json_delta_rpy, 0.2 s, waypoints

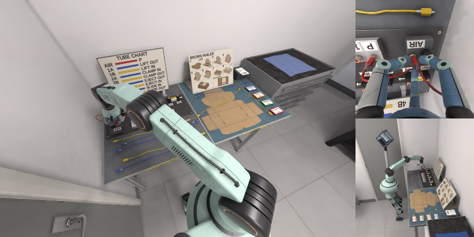R 595 408 83, 8 15 -98, 49 86 17, 23, tips 0 -19 147, 17 10 147, -18 10 147. Base. Head -20 53. Camera 38 184 709, 56 -21 -80, -34 -94 0

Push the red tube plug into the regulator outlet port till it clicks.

{"arm": {"position": {"x": -0.3, "y": 1.7, "z": 0.5}, "grip": 0.10, "thumb": {"thumb_x": 0.0, "thumb_y": 4.8, "thumb_z": 0.0}, "index": {"index_x": -4.9, "index_y": -2.9, "index_z": 0.0}, "middle": {"middle_x": 4.5, "middle_y": -2.5, "middle_z": -0.1}}}
